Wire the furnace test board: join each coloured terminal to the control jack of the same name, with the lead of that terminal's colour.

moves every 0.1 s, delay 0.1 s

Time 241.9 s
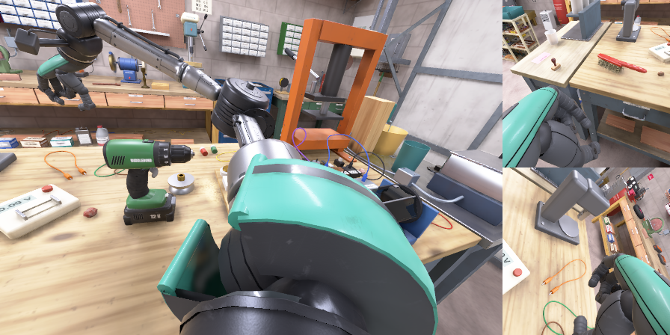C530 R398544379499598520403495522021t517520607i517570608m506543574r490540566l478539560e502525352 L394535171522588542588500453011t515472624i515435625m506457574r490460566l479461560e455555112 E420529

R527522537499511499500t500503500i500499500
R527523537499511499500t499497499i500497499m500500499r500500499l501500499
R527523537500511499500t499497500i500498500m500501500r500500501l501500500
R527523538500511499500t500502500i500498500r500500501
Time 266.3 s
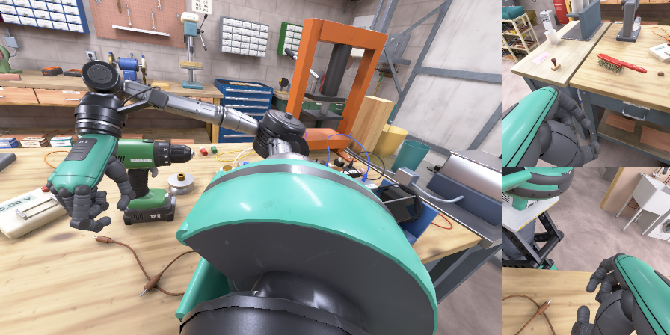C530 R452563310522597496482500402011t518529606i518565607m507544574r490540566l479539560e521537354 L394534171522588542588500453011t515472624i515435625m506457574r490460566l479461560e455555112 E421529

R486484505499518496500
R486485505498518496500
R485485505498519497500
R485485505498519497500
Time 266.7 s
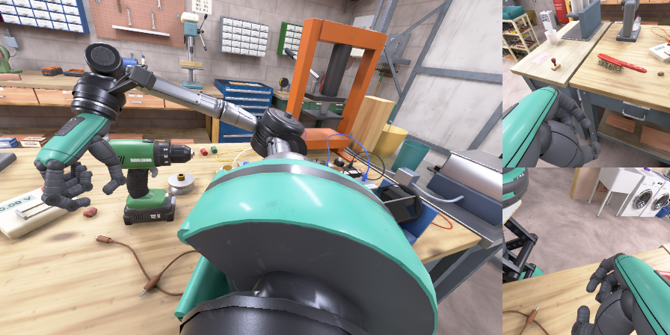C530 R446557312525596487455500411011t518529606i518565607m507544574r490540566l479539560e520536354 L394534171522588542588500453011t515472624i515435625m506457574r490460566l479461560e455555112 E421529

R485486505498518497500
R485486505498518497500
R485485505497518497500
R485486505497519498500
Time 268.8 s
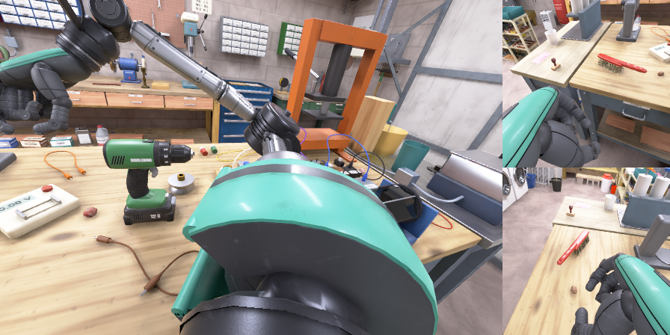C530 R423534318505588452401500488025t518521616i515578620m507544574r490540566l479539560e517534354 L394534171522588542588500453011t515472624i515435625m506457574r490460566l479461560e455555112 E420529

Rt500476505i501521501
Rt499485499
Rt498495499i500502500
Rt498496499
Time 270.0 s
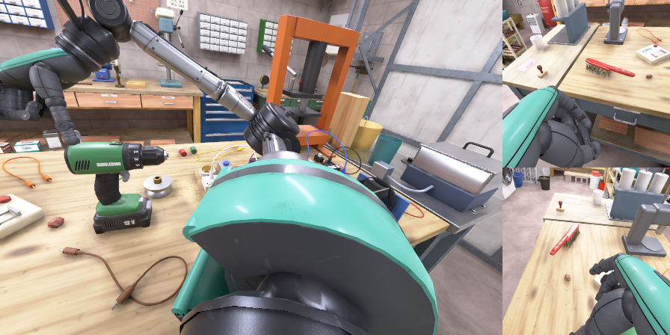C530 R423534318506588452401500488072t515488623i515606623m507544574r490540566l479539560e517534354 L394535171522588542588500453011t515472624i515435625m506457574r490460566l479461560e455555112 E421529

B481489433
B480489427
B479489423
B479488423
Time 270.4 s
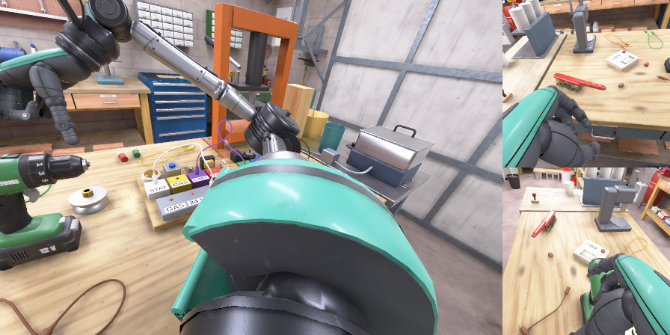C530 R423534318506588452401500488072t515488623i515606623m507544574r490540566l479539560e517534354 L394534171522588542588500453011t515472624i515435625m506457574r490460566l479461560e455555112 E421529

B479488424
B480488427
B482489432
B484490439
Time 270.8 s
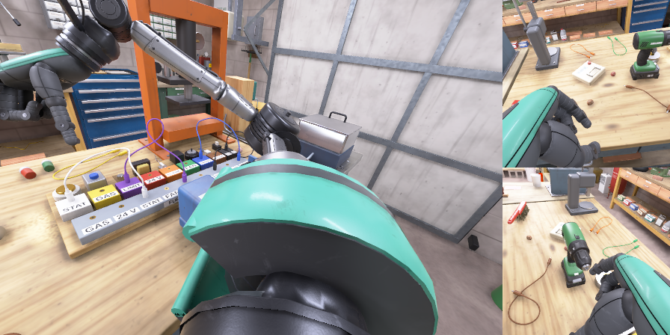C530 R423534318505588452401500488072t515488623i515606623m507544574r490540566l479539560e512534353 L394534171522588542588500453011t515472624i515435625m506457574r490460566l479461560e457555109 E420529

B486492448
B488494458
B492495470
B495497482
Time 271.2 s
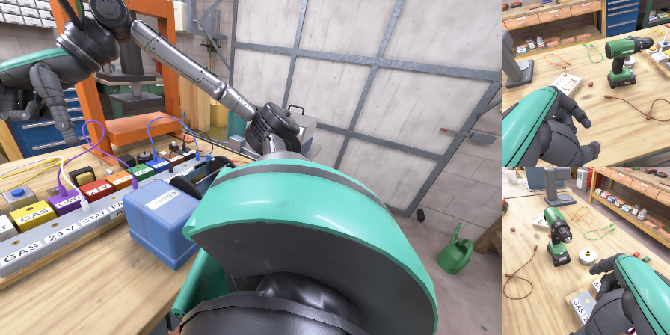C530 R422534318505588452401500488072t515488623i515606623m507544574r490540566l479539560e516534354 L394534171522588542588500453011t515472624i515435625m506457574r490460566l479461560e455555112 E420529

hold
hold
hold
hold
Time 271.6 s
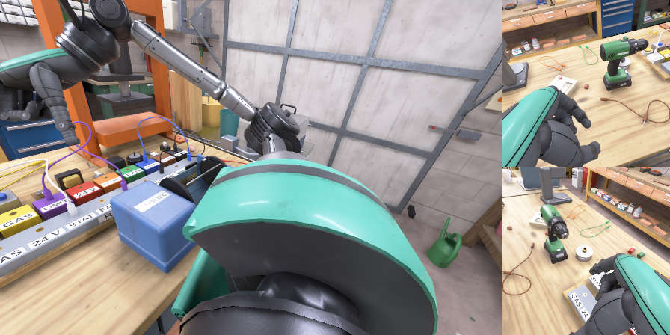C530 R423534318506588452401500488072t515488623i515606623m507544574r490540566l479539560e517534354 L394535171522588542588500453011t515472624i515435625m506457574r490460566l479461560e455555112 E420529

hold
hold
hold
hold
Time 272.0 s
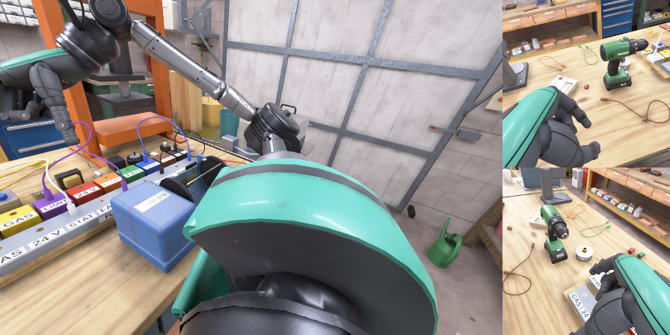C530 R423534318505588452401500488072t515488623i515606623m507544574r490540566l479539560e517534354 L394534171522588542588500453011t515472624i515435625m506457574r490460566l479461560e455555112 E421529

hold
hold
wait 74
E507501
E530504
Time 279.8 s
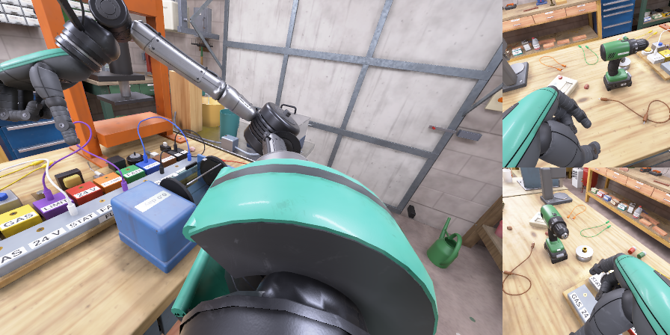C530 R423534318506588452401500488072t515488623i515606623m507544574r490540566l479539560e517534354 L394534171522588542588500453011t515472624i515435625m506457574r490460566l479461560e455555112 E420529

E563509
E597514
E620517
E629518
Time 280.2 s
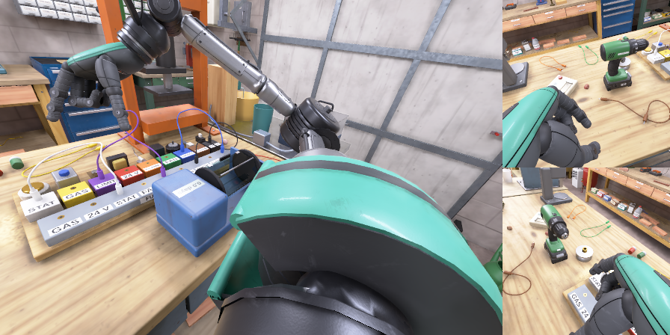C534 R451533337492588453401500516072t515488623i515606623m507544574r490540566l479539560e551533345 L383533203533588534572500431011t515472624i515435625m506457574r490460566l479461560e425553129 E437531

E620517
E596514
E560509
hold
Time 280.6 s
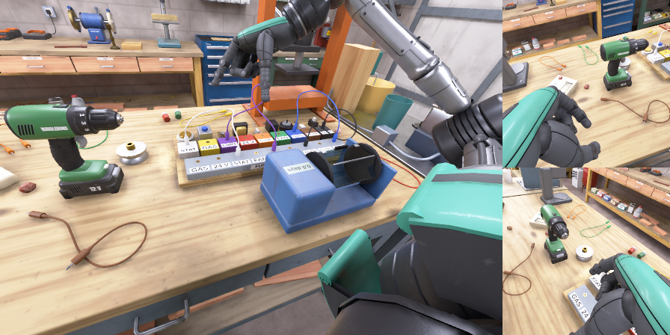C541 R508530348471588462421500561072t515488623i515606623m507544574r490540566l479539560e601530308 L385530263545588515531500405011t515472624i515435625m506457574r490460566l479461560e387550178 E465535

hold
hold
hold
hold
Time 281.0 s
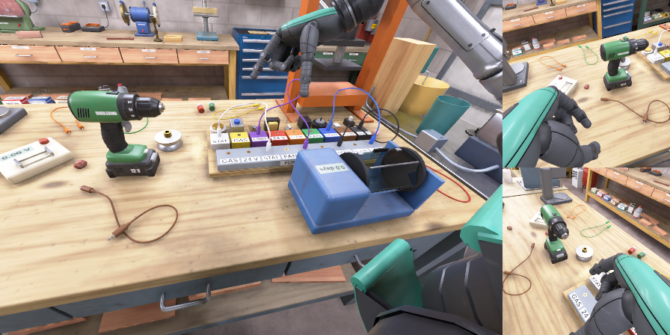C541 R516530348468588464425500566072t515488623i515606623m507544574r490540566l479539560e606530302 L388530270546588512524500403011t515472624i515435625m506457574r490460566l479461560e384550186 E468536

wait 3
R494501500500499501500
R480503499499498502500
R462506497497496504500
R444509494495494506500e478496523
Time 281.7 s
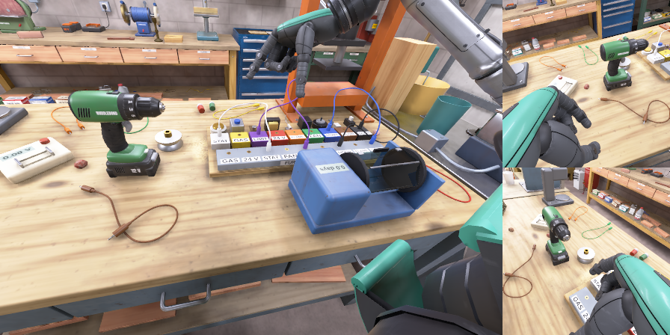C541 R510531348467587462424499564072t515488623i515606623m507544574r490540566l479539560e602530306 L388530270546588512524500403011t515472624i515435625m506457574r490460566l479461560e384550186 E468536

R429513488494493506500e471493527
R420516480494493506500e464490528 Le500500499
R417521473493493506500e458489528
R420523468493494505500e457488524
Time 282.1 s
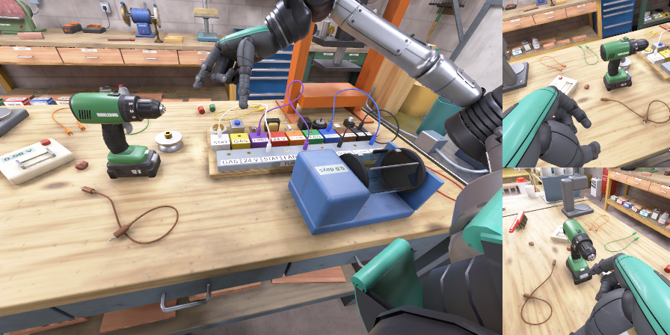C541 R479537341465580451417498556072t515488623i515606623m507544574r490540566l479539560e587526318 L388531270546588512524500403011t515472624i515435625m506457574r490460566l479461560e384550185 E468536

R428524464494495504500e456488520
R439525464495496503500e459489515
R451524468496497502500e466489510
R465518475497499501500e473491506
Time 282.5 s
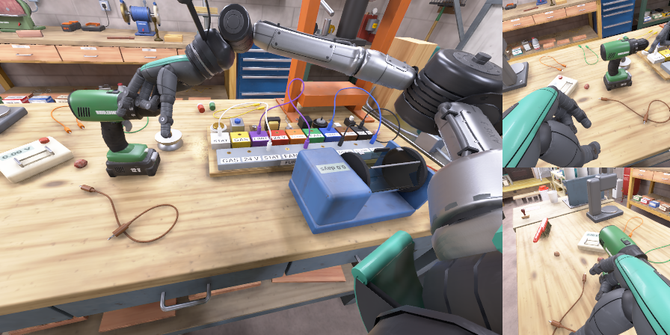C542 R450547326466573441413499549072t515488623i515606623m507544574r490540566l479539560e569521324 L388530270546588512524500403011t515472624i515435625m506457574r490460566l479461560e385550185 E468536

R479513483498500501500e483494504
R491506492
R498501498500500500500
hold
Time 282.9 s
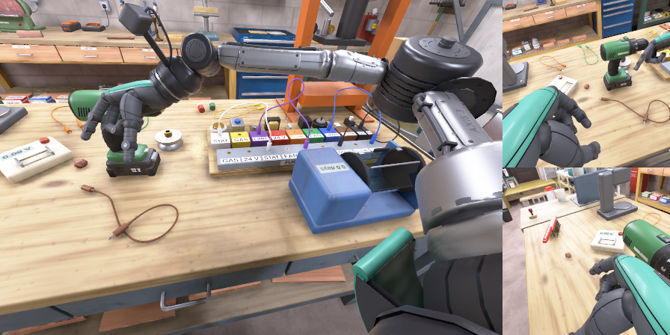C542 R442552319466572439412500548072t515488623i515606623m507544574r490540566l479539560e564519325 L388530270546588512524500403011t515472624i515435625m506457574r490460566l479461560e384550185 E468536

hold
hold
R501511500t500503501i500496502
R501525500t500508502i500487502
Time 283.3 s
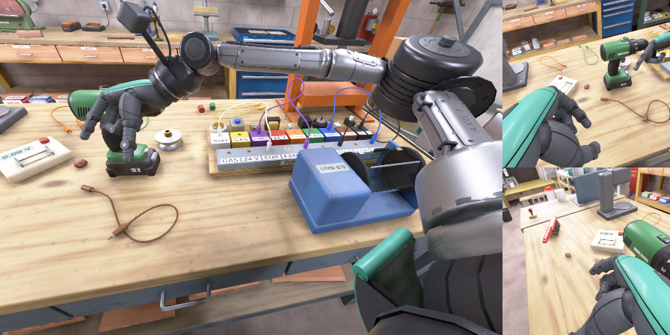C542 R442553320467572439412500548071t515488623i515605624m507544574r490540566l479539560e564520326 L388530270546588512524500403011t515472624i515435625m506457574r490460566l479461560e384550186 E468536

R501538500t500513501i500483501
R500546501t500512500i500487500
R500549500t500510500i500489500e496519503
R500547500t500510500i500488500e497517502
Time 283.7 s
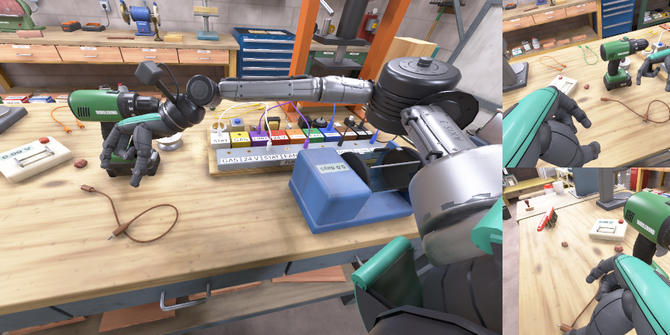C542 R442569320467572439412500548049t515502625i515588625m507544574r490540566l479539560e564526326 L388530270546588512524500403011t515472624i515435625m506457574r490460566l479461560e384550185 E468536

R501537500t500513500i500488500e498515501
R501527499i500488500e498512501
R500513499t500510500i500488500e498506501
R500505500t500509500i500495500e501502500
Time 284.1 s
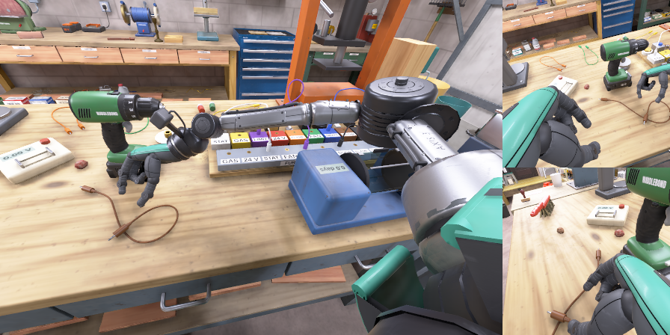C542 R442584320466572439412500548026t515517625i515570625m507544574r490540566l479539560e562533327 L388530270546588512524500403011t515472624i515435625m506457574r490460566l479461560e384550185 E468536

Rt500510500i500495500e499499500
Rt500500499i500498500
Rt500503499i501492499m500500499r500500499l500500499
Rt500503500i500498500m500500501r499500500l499500500
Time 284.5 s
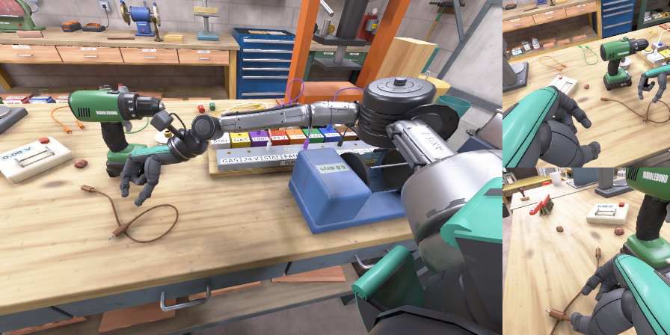C542 R442584320466572439412500548017t515523624i515565625m507544574r490540566l479539560e562533327 L388530270546588512524500403011t515472624i515435625m506457574r490460566l479461560e384550185 E468536

Rr499500500l500499500
Rt500504500r500500501l500500501
R500500498i500498499m499500500r501500500l501500500
R498506490501502501500i500501500
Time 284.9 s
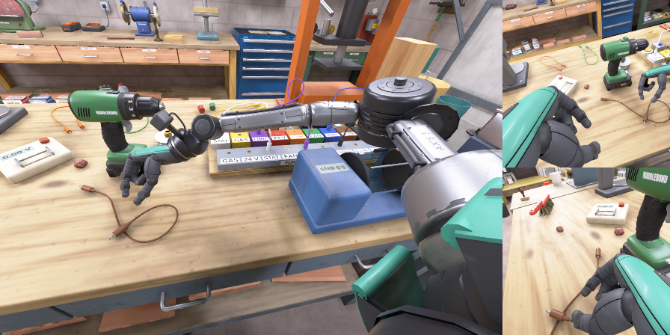C542 R442584319466572439412500548011t515528624i515563625m506544575r490540566l479539560e562533327 L388530270546588512524500403011t515472624i515435625m506457574r490460566l479461560e384550185 E468536

R495512481501505502500
R494515477501505502500
R493516476501505502500e475465499
R495516481501504502500e466453496
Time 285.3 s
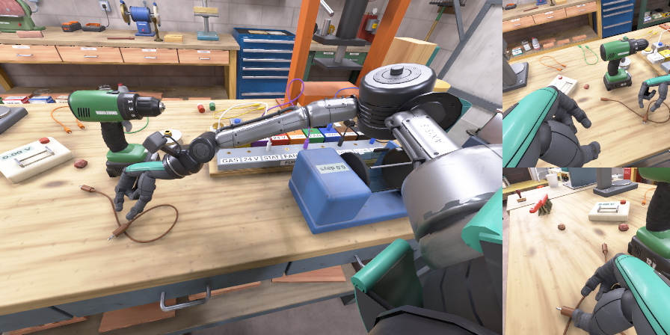C542 R439591311460572443416497554011t515528624i516564625m506544575r491540566l479539560e557524327 L388530270546588512524500403011t515472624i515435625m506457574r490460566l479461560e384550185 E468536

R498514491e473468496
R499513498e484490499
R501512499e491500500
R501507501
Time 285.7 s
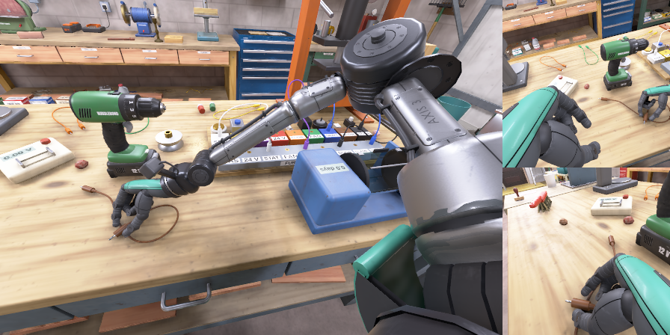C541 R439597308458572444417496556011t516528624i516564625m506544575r491540566l479539560e548516326 L388530270546588512524500403011t515472624i515435625m506457574r490460566l479461560e384550185 E468536

hold
Rt497500500
hold
Rt496500501
R500503500t496500501
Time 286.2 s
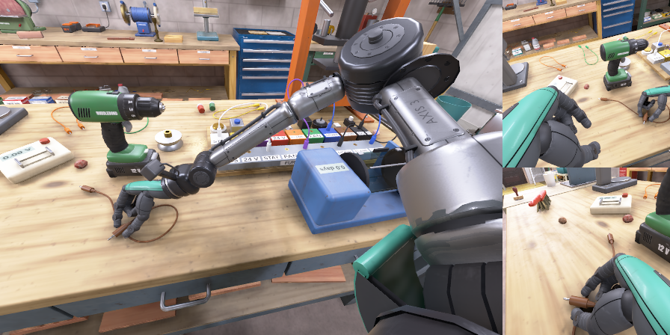C541 R439597308459572444417496556011t517529624i516565625m506544575r491540566l479539560e548517326 L388530270546588512524500403011t515472624i515435625m506457574r490460566l479461560e384550185 E468536

R500504500t495500500
R499505499t496503500i500499500
Rt497506500i500495500
Rt497501500
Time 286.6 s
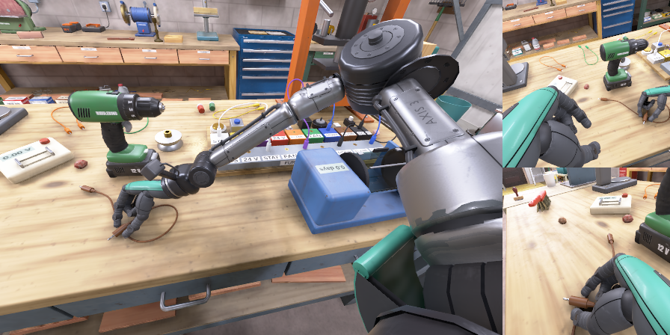C541 R439597309458572444417496556011t517529625i516564625m506544575r491540566l479539560e548517327 L388530270546588512524500403011t515472624i515435625m506457574r490460566l479461560e384550185 E468536

Ri500495500
Rt497500499i500495500
Ri500494500
Ri501494500
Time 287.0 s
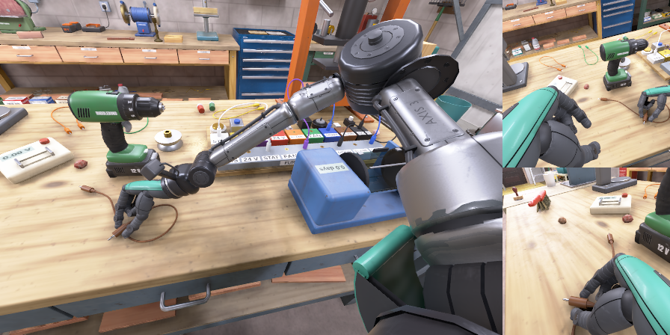C541 R439597309458572444417496556008t518528625i516558626m506544574r491540566l479539560e548517327 L388530270546588512524500403011t515472624i515435625m506457574r490460566l479461560e384550185 E468536

Rt498504499i501497499
Rt498509498i501493497m501500499r500500499l500500499
Rt498513497i502489496m501500497r500500497l500500497
Rt498515497i502488496
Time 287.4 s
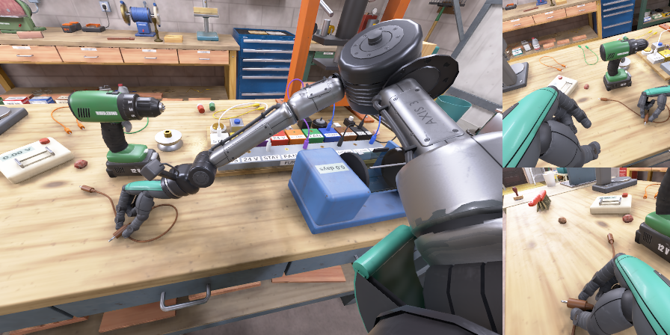C541 R439597308459572444417496556005t518529624i516554625m506544574r491540566l479539559e548517327 L388530270546588512524500403011t515472624i515435625m506457574r490460566l479461560e384550185 E468536

R499499500m500500497r500500497l501500497
R499493500t498514496m500500497r500500497
R499488500t499514496i502488496m500500497l501501498
R500485500t500514496m500500497r499500497l500500498
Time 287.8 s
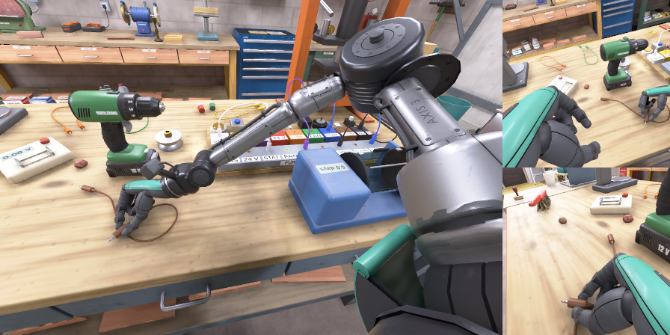C542 R439595308459572444417496556003t516531625i517555626m507544570r491540562l479539555e549515326 L388530270546588512524500403011t515472624i515435625m506457574r490460566l479461560e384550185 E468536

R501485500
R501486499i501486495m500500497r500501497l500500498
R500490499
Rm500500497r500501498l500501498
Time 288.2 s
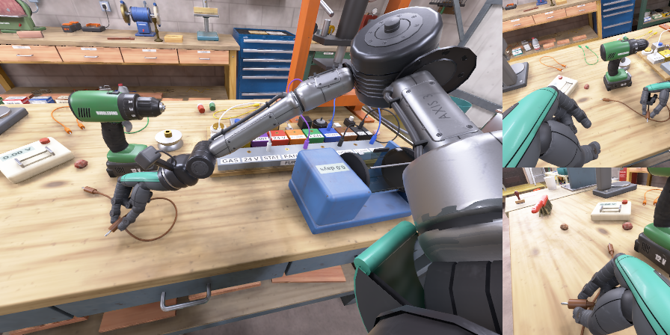C541 R439589308459572444417496556003t515531625i516555626m507544566r490540558l479539553e551513325 L388530270546588512524500403011t515472624i515435625m506457574r490460566l479461560e384550185 E468536

hold
hold
R503488503500502500500m500501498r500501499l500501499
R506475505500504500500
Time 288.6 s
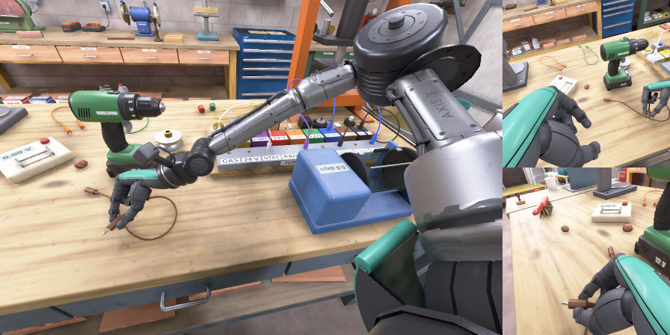C542 R439589308459572444417496556003t515531625i516555626m507544564r490541557l479540551e552511325 L388530270546588512524500403011t515472624i515435625m506457574r490460566l479461560e384550185 E468536

R509462506500505500500
R511454507500506500500r499502499l500501500
R512449509501507499500
R513449510501508498500
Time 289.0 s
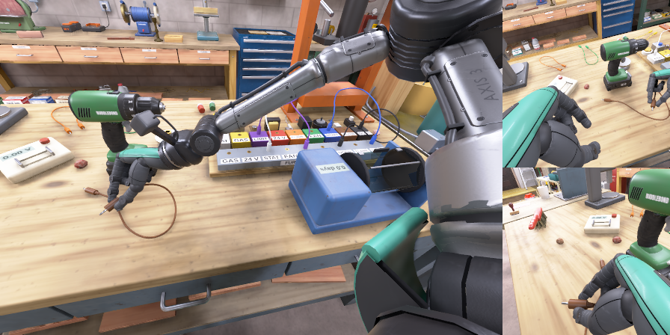C541 R443571312454572448423496563004t515531625i516555626m507545562r490543556l478542551e560497317 L388530270546588512524500403011t515472624i515435625m506457574r490460566l479461560e384550185 E468536

R518451510500508497500
R525455511500508495500e540495484
R535463512501507493500e547510489
R542471514501507492500e549524493
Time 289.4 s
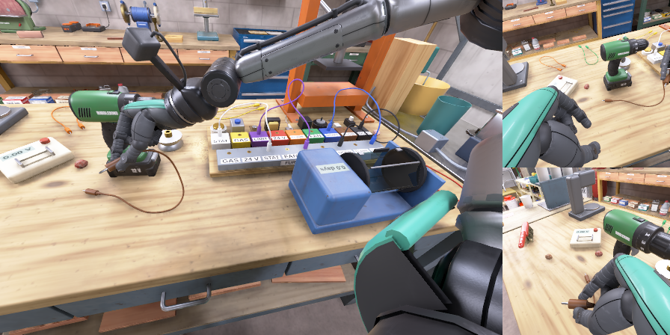C541 R450553316451574454430498571004t515531625i516555626m507545562r490543556l478542551e571491311 L388530270547588512524500403011t515472624i515435625m506457574r490460566l479461560e385550185 E468536

R548481514501507492500e548535495
R551490514500507491500e545542495
R551494515500506490500e537544495
R552497514500505489500e529541493
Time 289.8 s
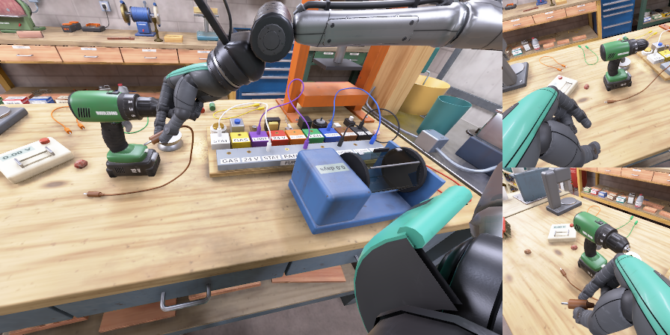C542 R470544322455580460439505579004t515531625i516555626m507545562r490543556l478542551e591505308 L388530270546588512524500403011t515472624i515435625m506457574r490460566l479461560e384550185 E468536

R552497514501505487500e524536492
R552496514502504486500e517531493
R552496515502504485500
R552497515502504485500
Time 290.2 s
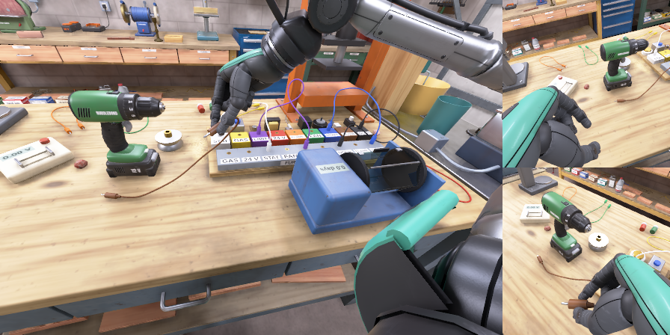C542 R495542329468588465447514584004t515531625i516555626m507545562r490543556l478542551e604523303 L388530270546588512524500403011t515472624i515435625m506457574r490460566l479461560e384550185 E468536

R551496514503504484500
R551496514504503483500
R551496514505503482500
R551496514505503482500
